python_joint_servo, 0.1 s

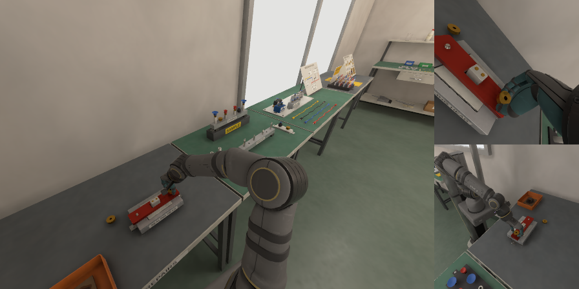R joints 66 26 73 115 -39 25 14, 507 21 67, -2 0 -100, 97 24 -2, 22, tips 10 21 104, 17 55 105, 3 56 105. Torso joints 496. Base. Camera 13 111 625, 69 -44 -58, -54 -84 0
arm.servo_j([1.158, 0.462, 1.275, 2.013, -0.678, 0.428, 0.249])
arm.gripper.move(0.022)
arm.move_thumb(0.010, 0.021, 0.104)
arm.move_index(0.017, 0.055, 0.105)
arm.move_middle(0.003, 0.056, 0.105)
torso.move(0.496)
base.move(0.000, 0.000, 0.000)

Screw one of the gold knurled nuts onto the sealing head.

arm.servo_j([0.866, 0.222, 0.984, 2.053, -0.745, 0.410, 0.764])
arm.gripper.move(0.007)
arm.move_thumb(0.015, 0.036, 0.100)
arm.move_index(0.017, 0.043, 0.102)
arm.move_middle(0.004, 0.050, 0.103)
